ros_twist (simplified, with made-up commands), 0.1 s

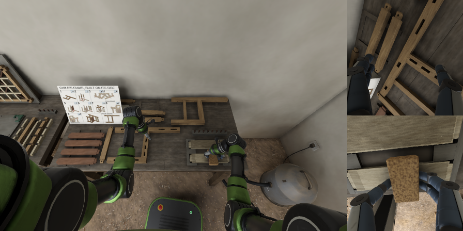R 454 -197 848, 1 1 -100, 14 -99 0, 51, tips 0 -34 144, 12 34 146, -12 34 146. L 562 262 919, 44 4 -90, -77 -50 -40, 126, tips 0 75 145, 12 -74 147, -12 -74 147. Base. Head 8 55. Camera 103 12 1770, 57 8 -82, 14 -99 0

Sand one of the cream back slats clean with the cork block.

right_twist: {linear: {x: 0.025, y: -0.183, z: 0.000}, angular: {x: 0.00, y: 0.00, z: 0.00}}
right_gripper: {position: 0.036}
right_thumb: {thumb_x: 0.000, thumb_y: 0.000, thumb_z: 0.000}
right_index: {index_x: 0.000, index_y: 0.000, index_z: 0.000}
right_middle: {middle_x: 0.000, middle_y: 0.000, middle_z: 0.000}
left_twist: {linear: {x: 0.000, y: 0.000, z: 0.000}, angular: {x: 0.00, y: 0.00, z: 0.00}}
left_gripper: {position: 0.126}
left_thumb: {thumb_x: 0.000, thumb_y: 0.000, thumb_z: 0.000}
left_index: {index_x: 0.000, index_y: 0.000, index_z: 0.000}
left_middle: {middle_x: 0.000, middle_y: 0.000, middle_z: 0.000}
cmd_vel: {linear: {x: 0.000, y: 0.000}, angular: {z: 0.00}}
head: {pan: 0.00, tilt: 0.00}
